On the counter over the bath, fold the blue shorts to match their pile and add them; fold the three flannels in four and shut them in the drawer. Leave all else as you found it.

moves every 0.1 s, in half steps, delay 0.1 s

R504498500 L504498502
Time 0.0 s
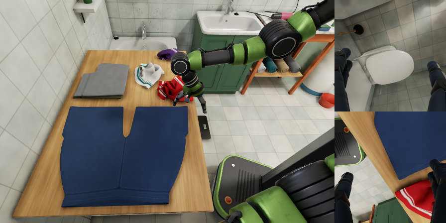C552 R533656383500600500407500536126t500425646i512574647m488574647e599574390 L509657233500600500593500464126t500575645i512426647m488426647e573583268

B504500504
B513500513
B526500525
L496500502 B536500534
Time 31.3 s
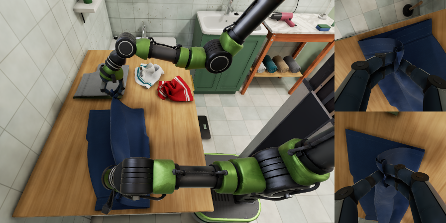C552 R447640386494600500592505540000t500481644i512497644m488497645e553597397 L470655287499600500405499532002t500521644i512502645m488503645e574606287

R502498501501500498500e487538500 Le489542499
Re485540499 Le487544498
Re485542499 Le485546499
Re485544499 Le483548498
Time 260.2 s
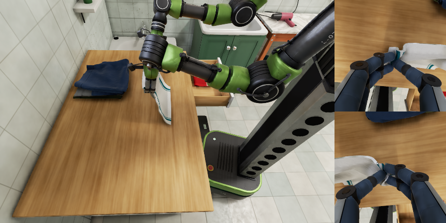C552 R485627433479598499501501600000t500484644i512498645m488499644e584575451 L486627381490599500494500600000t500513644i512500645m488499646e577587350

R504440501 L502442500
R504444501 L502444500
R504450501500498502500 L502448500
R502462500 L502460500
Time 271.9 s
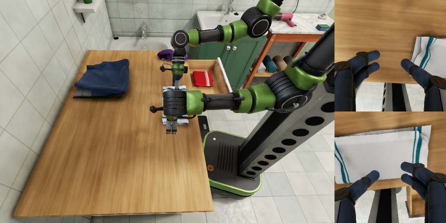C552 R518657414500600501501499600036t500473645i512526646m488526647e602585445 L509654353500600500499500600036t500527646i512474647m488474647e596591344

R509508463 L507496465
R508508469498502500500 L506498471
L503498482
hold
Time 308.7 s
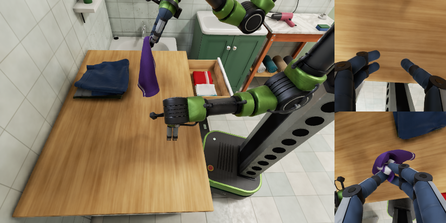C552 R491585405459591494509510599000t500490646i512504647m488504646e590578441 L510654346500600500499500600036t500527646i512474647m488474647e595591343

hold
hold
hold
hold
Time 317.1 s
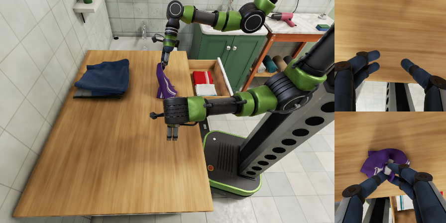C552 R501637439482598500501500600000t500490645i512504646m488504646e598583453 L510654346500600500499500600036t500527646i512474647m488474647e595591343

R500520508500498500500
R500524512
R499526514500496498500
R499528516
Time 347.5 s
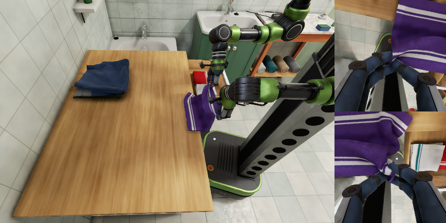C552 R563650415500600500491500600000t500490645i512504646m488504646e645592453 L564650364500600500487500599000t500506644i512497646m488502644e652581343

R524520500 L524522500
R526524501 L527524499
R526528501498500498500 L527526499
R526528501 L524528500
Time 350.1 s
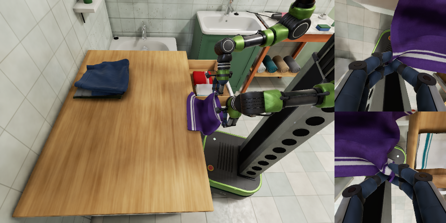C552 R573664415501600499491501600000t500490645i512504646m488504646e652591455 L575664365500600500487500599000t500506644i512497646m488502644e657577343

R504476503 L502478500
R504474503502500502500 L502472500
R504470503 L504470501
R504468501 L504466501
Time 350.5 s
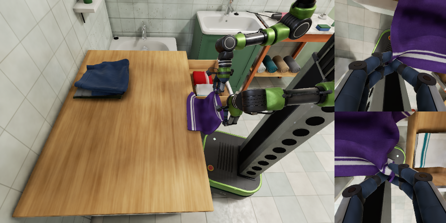C552 R573660416500600500491500600000t500490645i512504646m488504646e654591455 L575661365500600500487500599000t500506644i512497646m488502644e658577342

R504464501 L504464501
R504462503500498502500 L502462502
R504458503 L502460502
R504456503501500504500 L502458502
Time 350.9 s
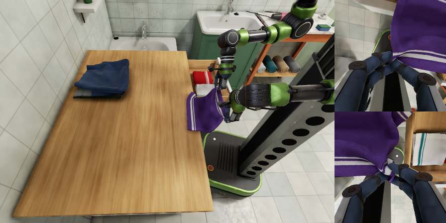C552 R574654416499600500490500600000t500490645i512504646m488504646e655590456 L575654365500600500487500599000t500506644i512497646m488502644e660575342

R504454503501500504500 L502454502
R504452503501500504500 L504452503
R504450503499500504500 L504450503
R504448503499500506500 L502448502
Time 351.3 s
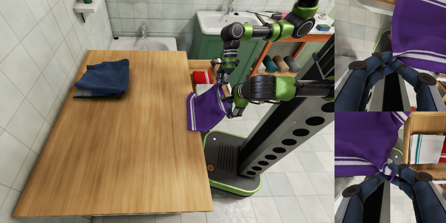C552 R574646416497600500490499600000t500490645i512504646m488504646e657590457 L575647365500600500487500599000t500506644i512497646m488502644e662574341

R503444505501500506500 L502442502
R501440504500500508500 L500438502
R501432504500502512500 L501432504500498502500
R503428505499504514500 L501430504
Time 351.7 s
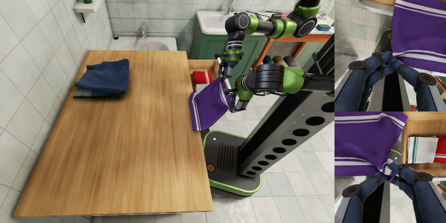C552 R575636417492600500490499600000t500490645i512504646m488504646e659589457 L575637366499600500487500599000t500506644i512497646m488502644e663573340

R503428505499504516500 L501428504499500504500
R504430503499504516500 L502430502499500506500
R504440503499504514500 L502440502499500506500
R502452502500502510500 L500452502
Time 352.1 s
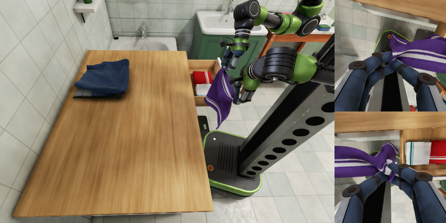C552 R575624418483599500493499600000t500490645i512504646m488504646e663588458 L576624367497600500487500599000t500506644i512497646m488502644e665572337

L498474502500500502500
R496494501 L496492501
R490516498499500496500 L490516498500500498500
R482534497500500490500 L485534495
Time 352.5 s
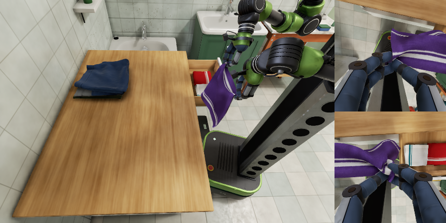C552 R575620418480598500493499600000t500490645i512504646m488504646e664588459 L575620367495600500487500599000t500506644i512497646m488502644e665571336

R479548494501498486500 L481548494501500496500
R477554494501498486500 L479556494501500496500
R478556496501498486500 L479558494
R480556496500498488500 L481556494500500498500
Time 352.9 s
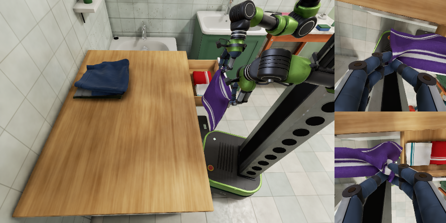C552 R571628417487599500493499600000t500490645i512504646m488504646e659589457 L572628366498600500487499599000t500506644i512497646m488502644e662574339

R482552497502498490500 L485552495498500498500
R487550495501498492500 L489550496
R489548496 L491548496
R491548496499500494500 L491548496500500498500
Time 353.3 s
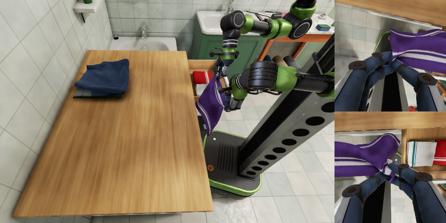C552 R568637416494600500491499600000t500490645i512504646m488504646e654591455 L569638365499600500487500599000t500506644i512497646m488502644e658577341

R490546498 L491546496
R490544498501500496500 L491544496
R492544499501498496500 L493544497
R492542499501498496500 L492542499
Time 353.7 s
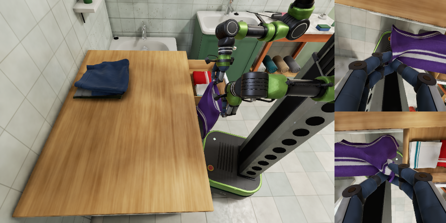C552 R567645416496600500491499600000t500490645i512504646m488504646e651591455 L568646365500600500487500599000t500506644i512497646m488502644e656578343

R492540499 L494540499
R494536499500500498500 L494536497
R496534499500500498500 L496534497
R496532499 L496532497
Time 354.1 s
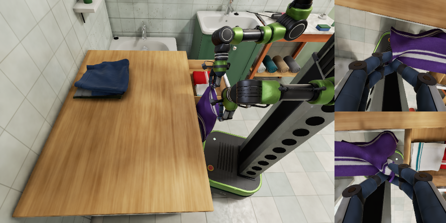C552 R565652416498600500491499600000t500490645i512504646m488504646e648591454 L566653364500600500487500599000t500506644i512497646m488502644e653580343

R496528499500498498500 L496530499
R496524499 L496524499
R498516500 L500516500
R500508500
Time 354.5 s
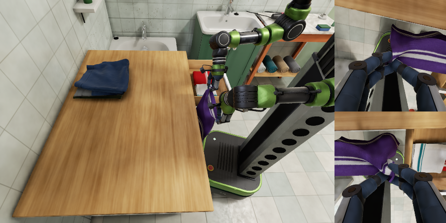C552 R564657415500600501490499599000t500490645i512504646m488504646e646592453 L566658364500600500487500599000t500506644i512497646m488502644e652581344

L502502498
hold
hold
hold
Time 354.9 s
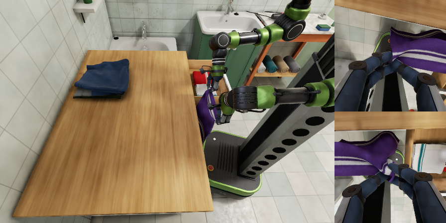C552 R564658415499600501490499599000t500490645i512504646m488504646e646592453 L566658364500600500487500599000t500506644i512497646m488502644e651581344

hold
hold
hold
hold
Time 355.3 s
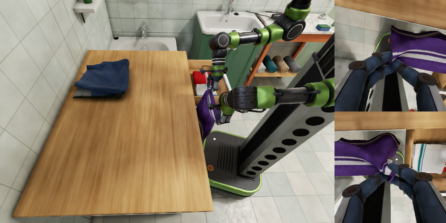C552 R564658415499600501490499599000t500490645i512504646m488504646e646592453 L566658364500600500487500599000t500506644i512497646m488502644e651581344

hold
hold
hold
hold
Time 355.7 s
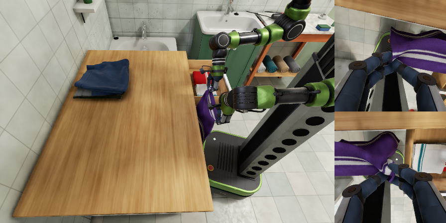C552 R564658415499600501490499599000t500490645i512504646m488504646e646592453 L566658364500600500487500599000t500506644i512497646m488502644e651581344

hold
hold
hold
hold
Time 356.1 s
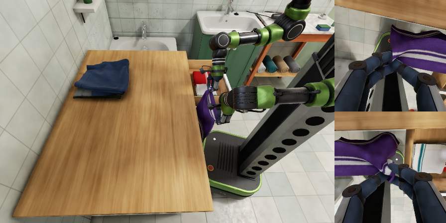C552 R564658415499600501490499599000t500490645i512504646m488504646e646592453 L566658364500600500487500599000t500506644i512497646m488502644e651581344

hold
R496502499 L496500501
R490502500 L490500500
R484502499 L484500499
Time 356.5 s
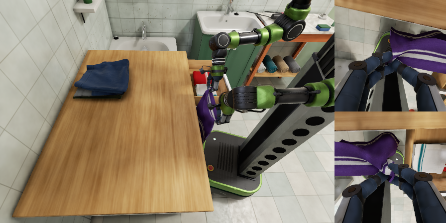C552 R564658415499600501490499599000t500490645i512504646m488504646e646592453 L565658364500600500487500599000t500506644i512497646m488502644e651581344

R480502498 L480502498
R476502498 L476502500
R474502499498502500500 L474502499
R474502499 L473502501
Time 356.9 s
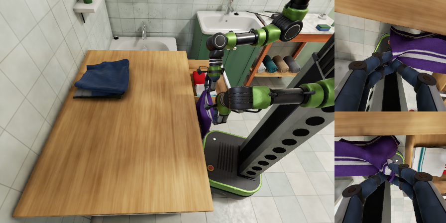C552 R560658415500600501490499599000t500490645i512504646m488504646e643592452 L562659364500600500487500599000t500506644i512497646m488502644e648582344

R469502500 L469502500
R467502500 L467502500
R464502499 L464500499
R462500497 L462500499
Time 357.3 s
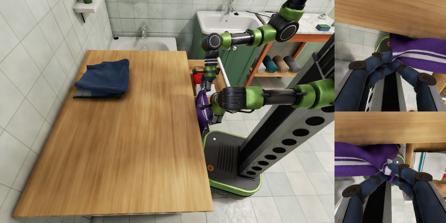C552 R555659415500600500491500600000t500490645i512504646m488504646e638592451 L556659364500600500487500599000t500506644i512497646m488502644e643585344

R460500499 L458500498
R456498498 L458500498
R453498499 L453498499
R449498499 L449498499
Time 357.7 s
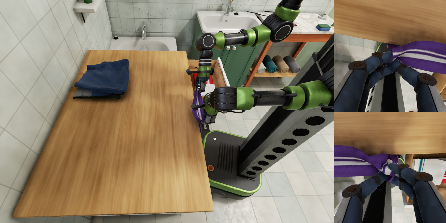C552 R548659415500600500491500600000t500490645i512504646m488504646e631592450 L549659364500600500487500599000t500506644i512497646m488502644e637587345

R447496500 L447496500
R443494501 L443494501
R441492501500500502500 L441492501
R439492501501500504500 L438492503
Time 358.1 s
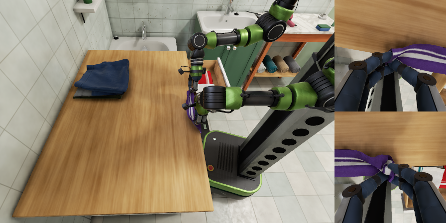C552 R538659415500600500491500600000t500490645i512504646m488504646e622591448 L539659364500600500487500599000t500506644i512497646m488502644e628590345

R438490503 L438490503
R440490503501500504500 L438490503
R440488503499500504500 L441488501
R445488502499500506500 L443490501
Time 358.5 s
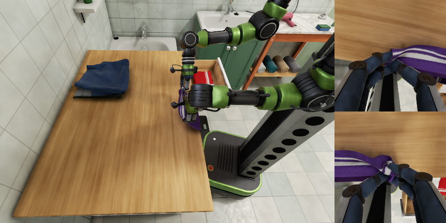C552 R527657415498600500491500600000t500490645i512504646m488504646e612588447 L528657365500600500487500599000t500506644i512497646m488502644e618591345

R447488502499500506500 L447488502
R451488503499500506500 L449488503
R453488503499500506500 L451488501
R455488502501500506500 L453488501
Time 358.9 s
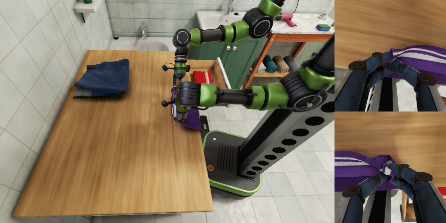C552 R517656416495600500491500600000t500490645i512504646m488504646e604586446 L519656365500600500487500599000t500506644i512497646m488502644e608592345

R457488502501500506500 L455488502
R457488502501500506500 L457486502
R459488502499500506500 L461488503
R461488503499500506500 L461488503
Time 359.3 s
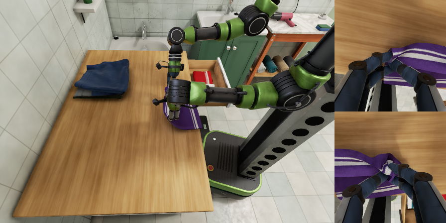C552 R509654416492600500491499600000t500490645i512504646m488504646e598583446 L510654365500600500487500599000t500506644i512497646m488502644e600592345

R463488503499500506500 L463490503
R467490504500500508500 L465490502500500502500
R467490504500500508500 L467490502
R471492503500500508500 L469490502499500504500
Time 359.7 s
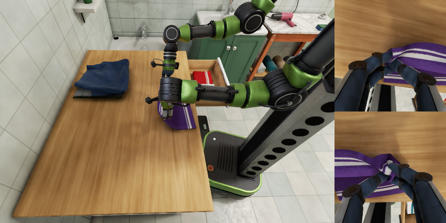C552 R502652416488599500491499600000t500490645i512504646m488504646e592580445 L504653366500600500487500599000t500506644i512497646m488502644e593591346

R471492503 L469490502
R473492503499500506500 L473492503499500504500
R475492503499500506500 L475492501
R477494502499500506500 L477494502499500504500
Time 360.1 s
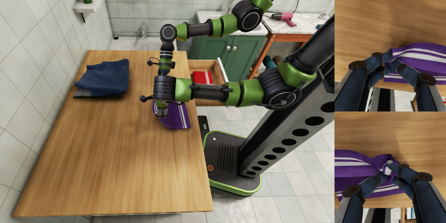C552 R497651417485599499491499600000t500490645i512504646m488504646e589578445 L498651366498600500487500599000t500506644i512497646m488502644e588590346

R479492502501500506500 L479494502
R484494501501500506500 L481494503499500504500
R486494501 L484494501501500504500
R487494502499500504500 L487494502
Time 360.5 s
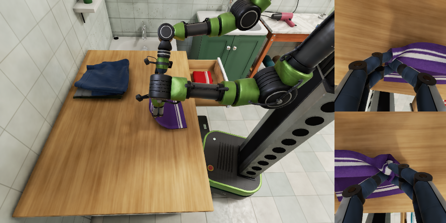C552 R493651417481598500491499600000t500490645i512504646m488504646e586577445 L494651366497600500487500599000t500506644i512497646m488502644e585590346

R487494502499500504500 L488494500
L492496500500500502500
hold
hold
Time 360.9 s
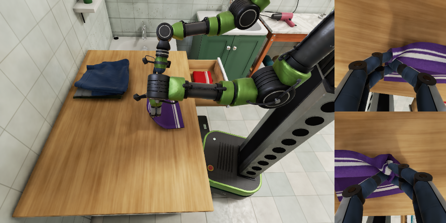C552 R491650417480598499491499600000t500490645i512504646m488504646e585575445 L492650366495600500487499599000t500506644i512497646m488502644e583589346

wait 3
R504498503 L504498503
R506498503 L506498503
hold
hold
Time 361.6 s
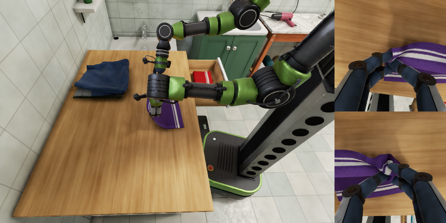C552 R491650417480598499491499600000t500490645i512504646m488504646e585576445 L492650366495600500487499599000t500506644i512497646m488502644e584589346

hold
hold
R504498501 L506498501
R508500501 L508500501
R509500504500500498500 L512500502
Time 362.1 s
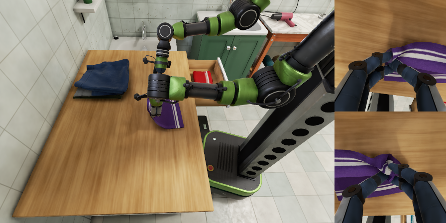C552 R491650417480598499491499600000t500490645i512504646m488504646e585576445 L492650366495600500487499599000t500506644i512497646m488502644e584589346

R513502505501500496500 L515502505500500498500
R513504505 L519504506
R515506505501498496500 L521508506498498498500
R519508506499498494500 L523510506498498498500
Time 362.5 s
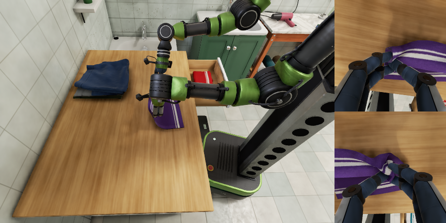C552 R493651418482598500491499600000t500490645i512504646m488504646e586576445 L495651367496600500487499599000t500506644i512497646m488502644e585590346

R521510506 L527512507
R523514506499500494500 L529512507500498498500
R525516507501500494500 L531514508500498498500
R527518507501500492500 L533518506
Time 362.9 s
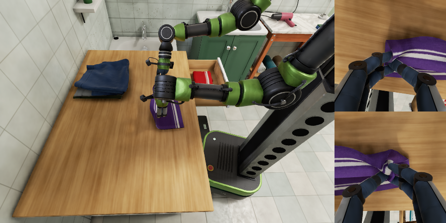C552 R496653419485599499490499600000t500490645i512504646m488504646e587577446 L499653368497600500486500599000t500506644i512497646m488502644e589590346

R529520507501500492500 L535522507500500498500
R531526508500500490500 L539526507500500498500
R533530508500500490500 L541530508501498496500
R533532508500500490500 L541532508
